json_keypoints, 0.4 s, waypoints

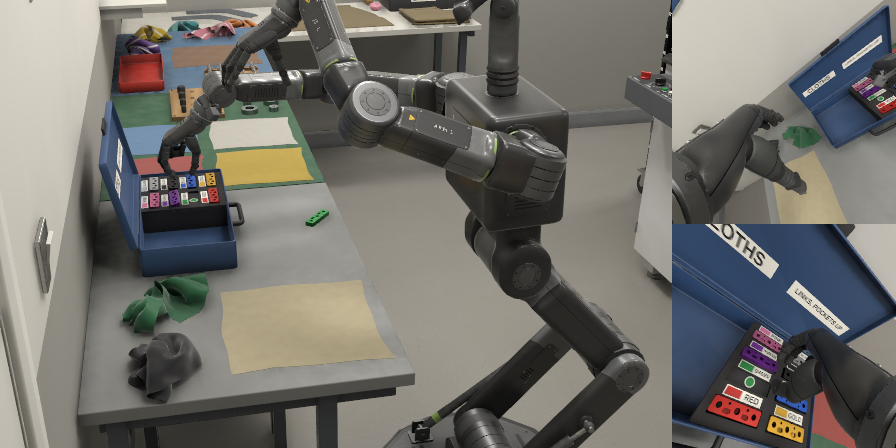R 661 -393 976, -1 0 -100, 100 -5 -1, 32, tips 15 24 124, 24 70 125, 6 70 125, -10 40 66, -21 39 60. L 499 -74 1282, 0 0 -100, -100 0 0, 96, tips 15 12 123, 21 -106 124, 4 -106 125, -13 -107 122, -28 -104 102. Base. Camera 680 1652 1808, -17 -88 -44, -98 20 -1
{"right": {"points": [661.4, -393.0, 1095.7, 634.7, -391.8, 975.9, 686.3, -394.3, 975.6], "thumb": [15.0, 23.5, 124.4], "index": [23.5, 70.1, 125.1], "middle": [6.3, 70.4, 125.1], "ring": [-9.9, 40.2, 65.8], "little": [-21.3, 39.3, 59.6]}, "left": {"points": [499.0, -74.5, 1402.0, 441.0, -74.4, 1282.0, 557.0, -74.2, 1282.1], "thumb": [15.1, 12.0, 123.1], "index": [21.1, -105.7, 124.2], "middle": [4.0, -106.2, 125.3], "ring": [-12.5, -106.9, 121.5], "little": [-28.1, -104.4, 102.2]}, "base": [0.0, 0.0, 0.000]}

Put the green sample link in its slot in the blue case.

{"right": {"points": [654.1, -392.2, 1096.7, 625.4, -390.7, 977.0, 680.5, -393.5, 976.4], "thumb": [15.0, 20.5, 124.4], "index": [23.5, 73.1, 125.1], "middle": [6.3, 73.4, 125.1], "ring": [-10.0, 40.4, 65.1], "little": [-20.7, 39.6, 58.9]}, "left": {"points": [499.2, -74.4, 1402.1, 440.9, -74.3, 1282.2, 556.9, -74.3, 1281.9]}, "base": [0.1, -0.1, 0.000]}
